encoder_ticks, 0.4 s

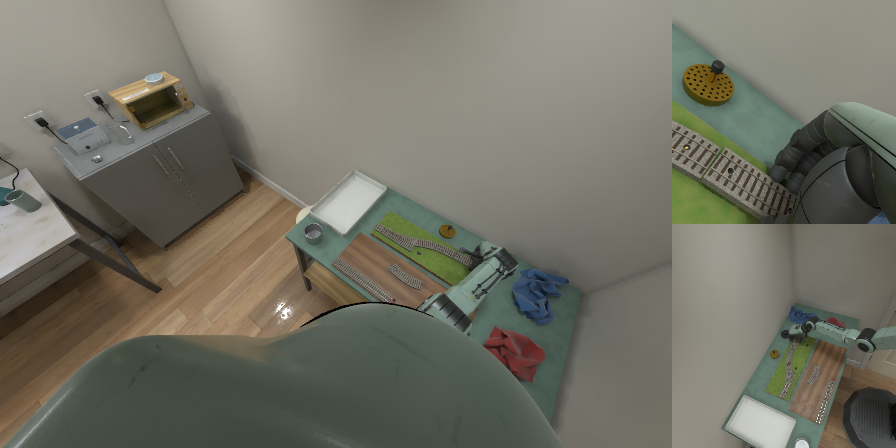R joints 26 34 45 12 -44 -20, 731 -268 48, 0 -1 -100, 98 -21 0, 34, tips 20 26 149, 31 79 150, 8 80 150, -13 52 67. Torso joints 737. Base. Camera 94 33 946, 50 26 -82, 46 -89 0
2346,2437,2563,2181,1548,1818,34,20,26,149,31,79,150,8,80,150,-13,52,67,737,0,0,2048

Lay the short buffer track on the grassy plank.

2348,2444,2544,2194,1559,1810,19,21,36,147,30,75,149,8,76,149,-13,52,67,737,0,0,2048
